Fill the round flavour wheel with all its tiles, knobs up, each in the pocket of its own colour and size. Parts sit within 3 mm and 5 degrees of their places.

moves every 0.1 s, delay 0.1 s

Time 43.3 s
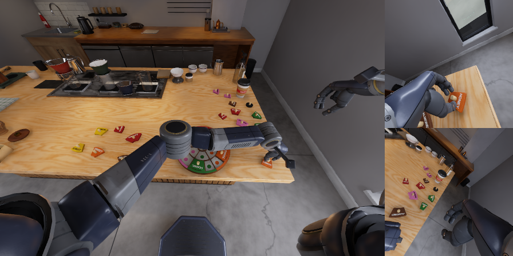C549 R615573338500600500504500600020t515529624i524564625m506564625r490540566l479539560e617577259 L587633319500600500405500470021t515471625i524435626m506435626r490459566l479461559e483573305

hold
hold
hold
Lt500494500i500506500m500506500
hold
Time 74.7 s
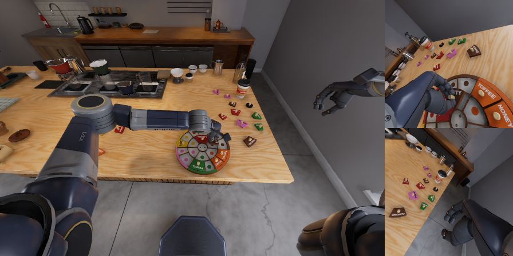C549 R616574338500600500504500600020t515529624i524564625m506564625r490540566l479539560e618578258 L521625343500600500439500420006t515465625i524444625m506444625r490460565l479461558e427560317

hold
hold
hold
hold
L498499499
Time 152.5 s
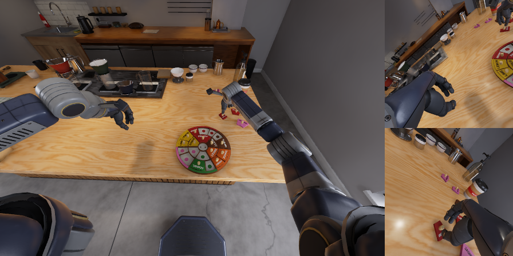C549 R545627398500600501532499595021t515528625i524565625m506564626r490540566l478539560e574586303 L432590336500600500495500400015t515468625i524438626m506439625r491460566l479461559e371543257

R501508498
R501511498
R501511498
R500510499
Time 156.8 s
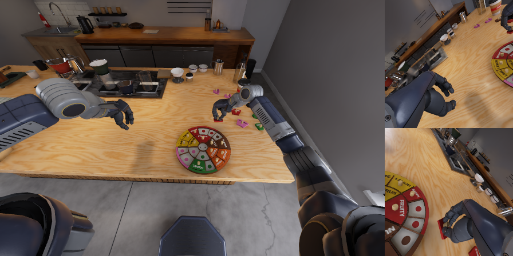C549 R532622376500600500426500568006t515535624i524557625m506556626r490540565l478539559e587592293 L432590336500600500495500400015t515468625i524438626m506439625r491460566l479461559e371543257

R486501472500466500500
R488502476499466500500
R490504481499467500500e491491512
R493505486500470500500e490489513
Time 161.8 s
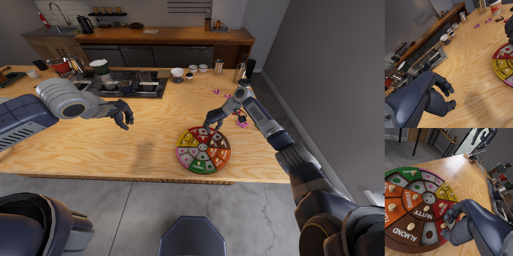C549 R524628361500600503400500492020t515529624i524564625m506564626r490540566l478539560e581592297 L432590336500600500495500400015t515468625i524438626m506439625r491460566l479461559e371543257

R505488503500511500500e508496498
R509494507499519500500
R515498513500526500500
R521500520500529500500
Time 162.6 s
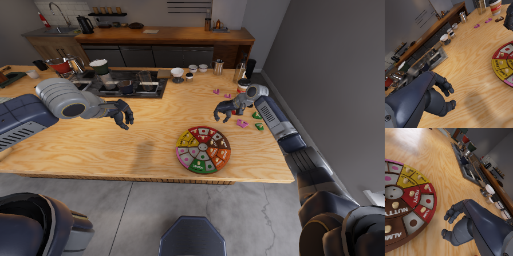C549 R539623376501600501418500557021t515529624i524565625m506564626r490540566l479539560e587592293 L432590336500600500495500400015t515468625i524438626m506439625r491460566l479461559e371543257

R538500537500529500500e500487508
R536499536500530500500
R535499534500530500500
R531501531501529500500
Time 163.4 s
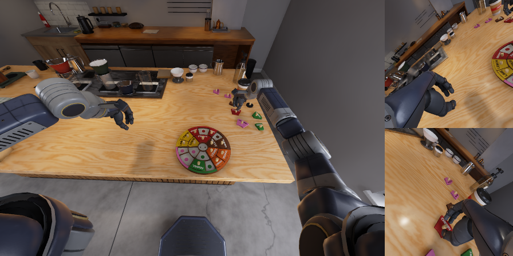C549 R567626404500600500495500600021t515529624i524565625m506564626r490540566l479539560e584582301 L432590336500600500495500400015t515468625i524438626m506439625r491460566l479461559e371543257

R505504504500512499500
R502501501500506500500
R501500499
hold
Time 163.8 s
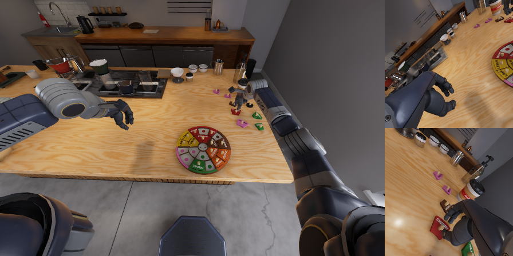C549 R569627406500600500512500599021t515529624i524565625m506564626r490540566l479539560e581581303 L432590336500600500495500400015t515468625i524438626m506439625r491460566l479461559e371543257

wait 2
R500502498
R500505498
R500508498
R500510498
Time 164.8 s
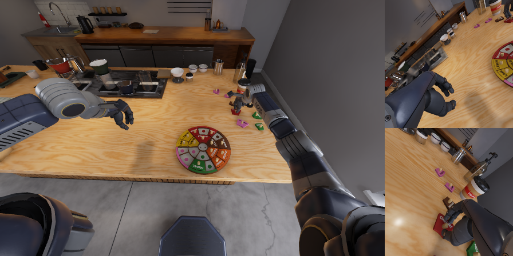C549 R569633406500600500512500599021t515529624i524565625m506564626r490540566l479539560e580583302 L432590336500600500495500400015t515468625i524438626m506439625r491460566l479461559e371543257

hold
hold
hold
hold
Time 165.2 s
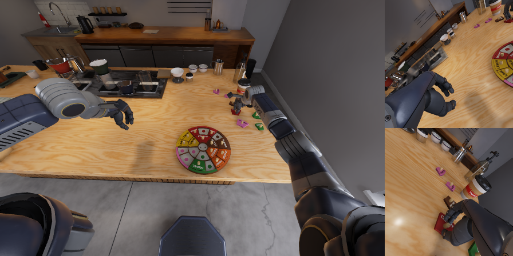C549 R569635406500600500512500599021t515529624i524565625m506564626r490540566l479539560e579584302 L432590336500600500495500400015t515468625i524438626m506439625r491460566l479461559e371543257

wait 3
Rt500505500i500496500m500494500
hold
Rt500505500i500495500m500494499
Rt500505500i500495500m500494499
Rt500504500i500495500m500495500
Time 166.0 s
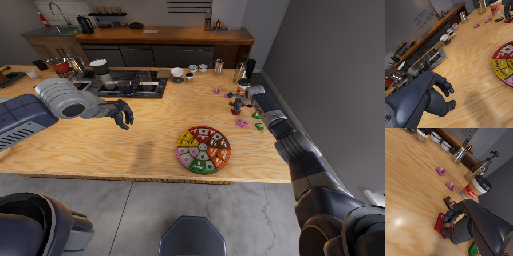C549 R569635406500600500512500599011t515533624i524561625m506559626r490540566l479539560e579584302 L432590336500600500495500400015t515468625i524438626m506439625r491460566l479461559e371543257

Rt500505500i500495500m500495500
R500499498t500499500i499495500m500501500
Rt500502499i499500500m500499499l500500499
R501498498r500500499
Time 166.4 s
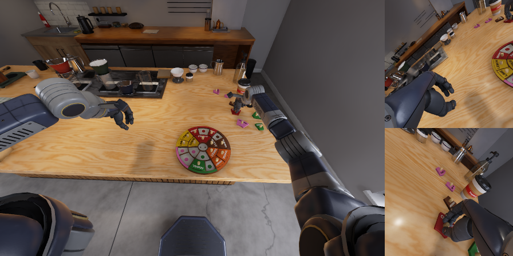C549 R569634406500600500512500599006t515535625i524556626m506555626r490540566l479539560e579584302 L432590336500600500495500400015t515468625i524438626m506439625r491460566l479461559e371543257

R501495498e502495502
R500489499l500500499
R501483499
R501479498
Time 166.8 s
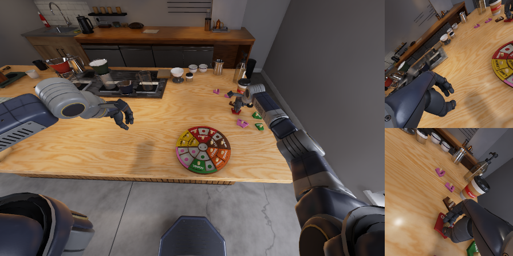C549 R569632406500600500512500599007t515535625i524557626m506556626r490540565l479539559e580582302 L432590336500600500494500400015t515468625i524438626m506438625r491460566l479461559e371543257

R500478498
R500482498
R500488499
R500493499
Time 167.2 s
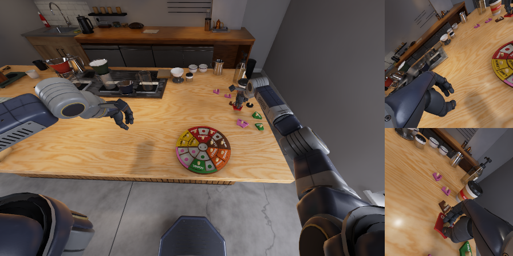C549 R569624406500600500512500599007t515535625i524557626m506556626r490540565l479539558e582579303 L432590336500600500495500400015t515468625i524438626m506438625r491460566l479461559e371543257

hold
hold
hold
R494498494
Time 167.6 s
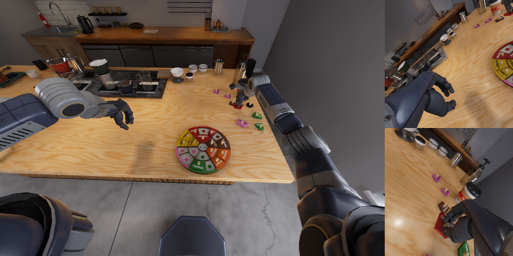C549 R569622406500600500512500599007t515535625i524557626m506556626r490540565l479539558e582579303 L432590336500600500495500400015t515468625i524438626m506439625r491460566l479461559e371543257

R486497487500499500500
R474498477500498500500
R464499469500497500500e509513489
R457500465500496500500
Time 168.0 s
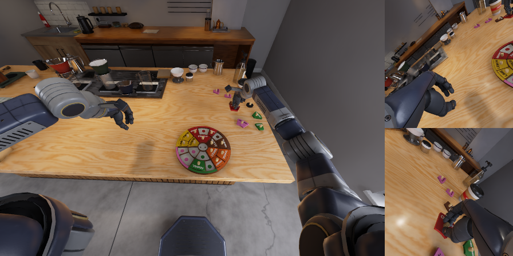C549 R560622399500600500510500600007t515535625i524557626m506556626r490540565l479539558e584582300 L432590336500600500495500400015t515468625i524438626m506439625r491460566l479461559e371543256

R454500463500495500500
R454500463499494500500
R454500463499494500500e496509497
R453501463500494500500e494508499
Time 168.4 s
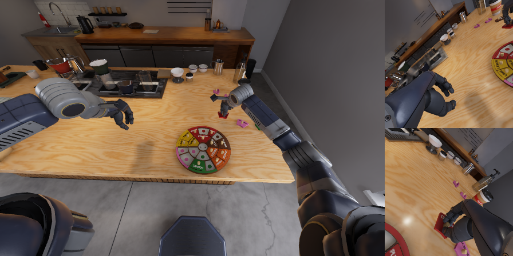C549 R540622384500600501502499600007t515535625i524557626m506556626r490540565l479539558e586589296 L432590336500600500495500400015t515468625i524438626m506438625r491460566l479461559e371543257

R454502464500494500500e491509500
R457504465499495501500e488509501
R462505469499496501500e488508502
R473505478e490505502
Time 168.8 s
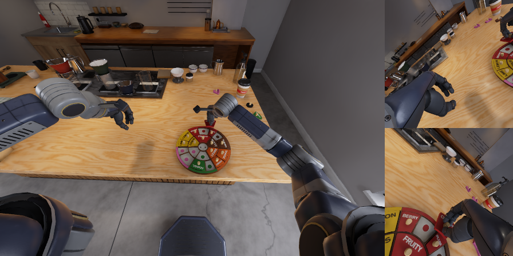C549 R520623368500600500494500600007t515535625i524557626m506556626r490540565l479539558e583593295 L432590336500600500495500400015t515468625i524438626m506438625r491460566l479461559e371543257

R486503487500499500500
R494501494
hold
hold
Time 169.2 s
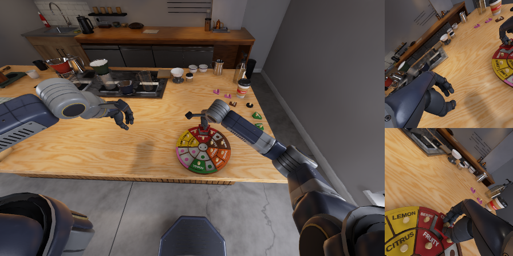C549 R513625364500600501492499600007t515535625i524557626m506556626r490540565l479539558e580595296 L432591336500600500495500400015t515468625i524438626m506439625r491460566l479461559e371543257

hold
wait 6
R501501499
R501503499
R500507499
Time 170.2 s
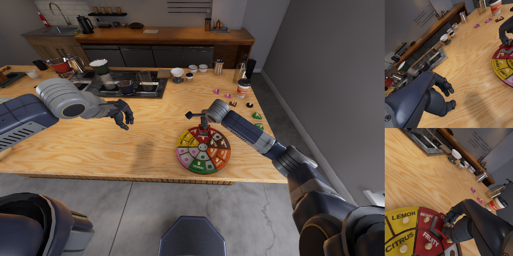C549 R513625364500600500492500600007t515535625i524557626m506556626r490540565l479539558e580595296 L432590336500600500495500400015t515468625i524438626m506438625r491460566l479461559e371543257

R500509499
R500509499
R501509499
R501508499
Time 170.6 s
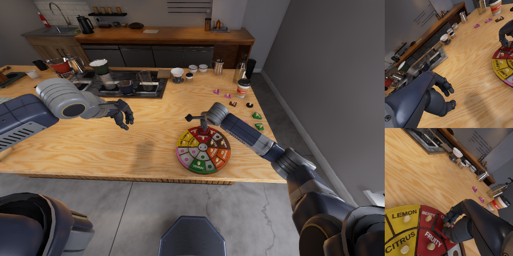C549 R513629364500600500492500600007t515535625i524557626m506556626r490540565l479539558e579597295 L432590336500600500495500400015t515468625i524438626m506439625r491460566l479461559e371543257

R501506499
R501505499
R501504499
R501503499
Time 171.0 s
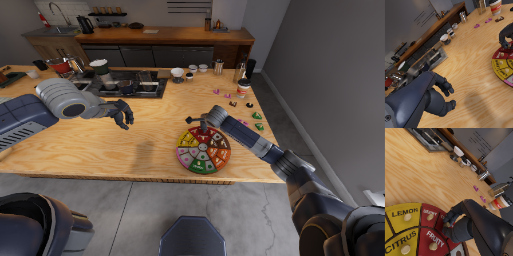C549 R513632364500600500492500600007t515535625i524557626m506556626r490540565l479539558e579598294 L432590336500600500495500400015t515468625i524438626m506439625r491460566l479461559e371543257

R501502499
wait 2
R501501499t500501500m500499500
Rt500499500m500499500
Rt500498500i500502500m500502500
Rt500497500i500503500m500503500
Rt500495500i500505500m500505500
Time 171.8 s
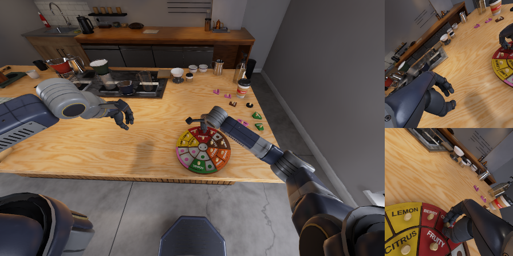C549 R513633364500600501492499600007t515535624i524558626m506556626r490540565l479539558e579599293 L432591336500600500495500400015t515468625i524438626m506439625r491460566l479461559e371543257

Rt500496500
Rt500496500
Rt500496500i500503500m500502500
hold
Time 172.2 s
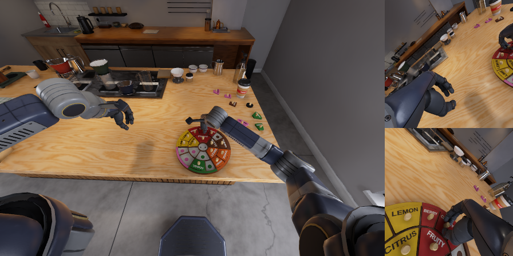C549 R513633364500600501492499600014t515532624i523561625m506560625r490540565l479539558e579599293 L432591336500600500495500400015t515468625i524438626m506438625r491460566l479461559e371543257

Rt500497501
Rt500501500i501500500r500500501l500500501
Rt500501500
Rr500501500
R501498499
R501494499i499501500m500502500
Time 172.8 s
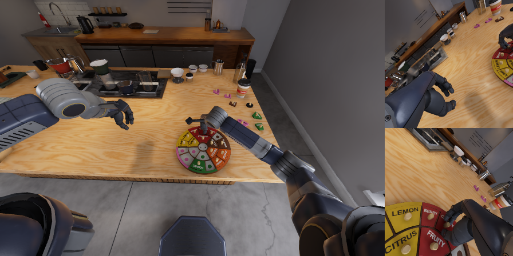C549 R513633364500600500492500600017t515530624i524562625m506561625r490540566l478539559e579599293 L432590336500600500495500400015t515468625i524438626m506439625r491460566l479461559e371543257

R500487499t500499500i499502500m500503500r500500501
R500480499m500503500
R505479500500501500500e503489507
R512483502500502500500e507490504
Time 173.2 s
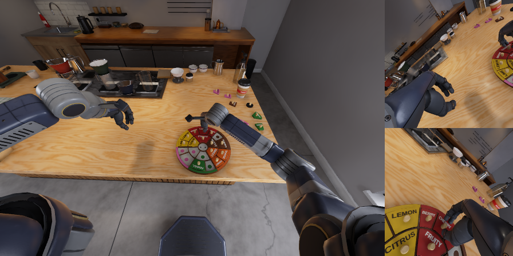C549 R513628364500600500492500600020t515529624i523564625m506564625r490541566l478539559e579597295 L432591336500600500495500400015t515468625i524438626m506439625r491460566l479461559e371543257

R524491505500505500500e510495498
R538496509500510500500e513499493
R546499511500514500500e513501491
R548500512500518500500e511500493
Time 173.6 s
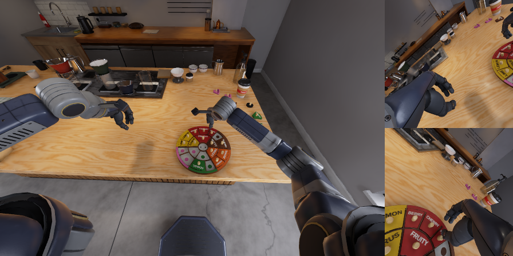C549 R523623367500600500501500600021t515529624i523564625m506565625r490540566l478539559e584594294 L432590336500600500495500400015t515468625i524438626m506439625r491460566l479461559e371543257

R547500512500521500500e508499495
R547499512500523500500e505498498
R547500512500523500500e504497499
R547502512500522499500e504496500
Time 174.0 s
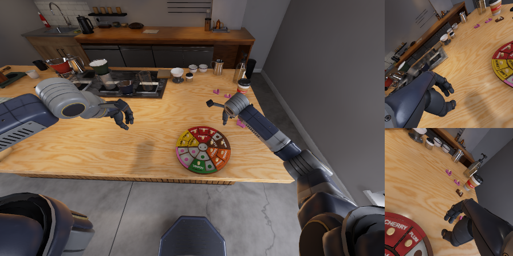C549 R544623373500600500532500595021t515529624i523564625m506565625r490540566l478539559e588594291 L432590336500600500495500400015t515468625i524438626m506439625r491460566l479461559e371543257

R547504511500519499500e504496500
R547507511500516500500e505498498
R539508510501512500500e504498498
R525506506501507500500
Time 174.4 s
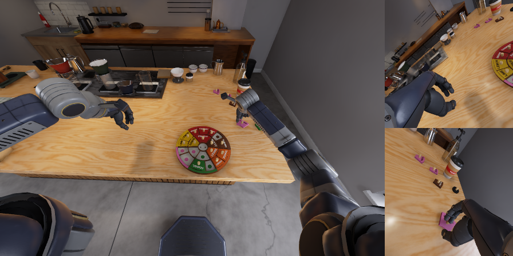C549 R565625378500600500558500581021t515529624i523564625m506565625r490540566l478539559e590593290 L432590336500600500495500400015t515468625i524438626m506439625r491460566l479461559e371543257

R513502502
R505500500500501499500
hold
hold
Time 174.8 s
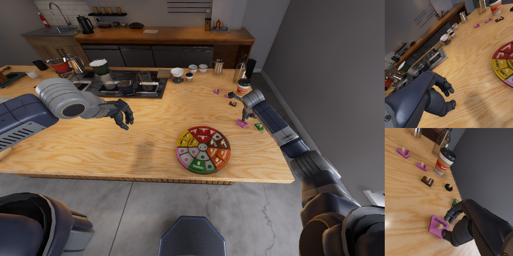C549 R573627380500600500564500577021t515529624i523564625m506565625r490540566l478539559e591593290 L432590336500600500495500400015t515468625i524438626m506438625r491460566l479461559e371543257

R500500498
hold
hold
R500499499
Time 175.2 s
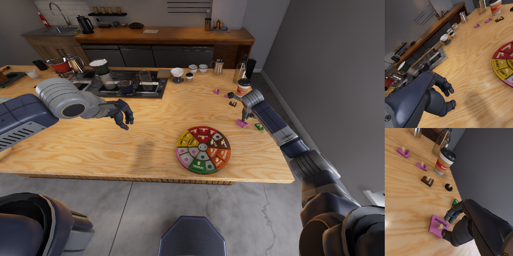C549 R573627380501600500564500577021t515529624i523564625m506565625r490540566l478539559e591593290 L432590336500600500495500400015t515468625i524438626m506438625r491460566l479461559e371543257

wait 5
R500502500
R499505501
R498508501
R498510501
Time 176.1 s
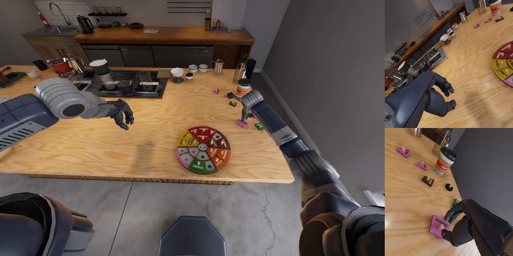C549 R572628381501600500564500577021t515529624i523564625m506565625r490540566l478539559e590593290 L432590336500600500495500400015t515468625i524438626m506438625r491460566l479461559e371543257

R499511500
R500510499
R500507499
R500504499
